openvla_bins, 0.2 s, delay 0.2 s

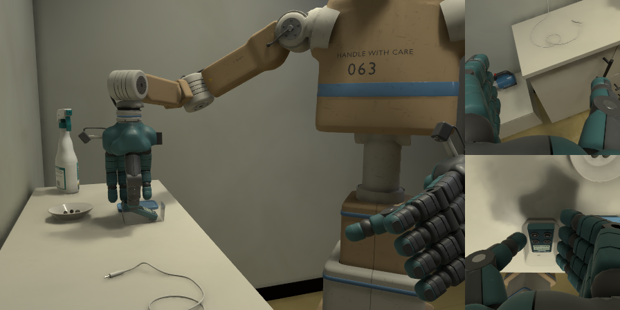R -248 98 982, 0 99 13, -34 -13 93, 52, tips 0 -40 180, 43 37 184, 14 37 184, -14 37 184, -43 37 184. L 214 120 562, -91 42 -8, -6 5 100, 156, tips 0 97 180, 43 -94 184, 14 -94 184, -14 -94 184, -43 -94 184. Camera 302, 0 -99 -14

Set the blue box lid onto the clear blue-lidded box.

133 121 128 128 128 128 100 128 128 128 128 128 128 128 128 128 128 128 128 128 128 128 128 128 128 128 128 128 255 128 128 128 128 128 128 128 128 128 128 128 128 128 128 128
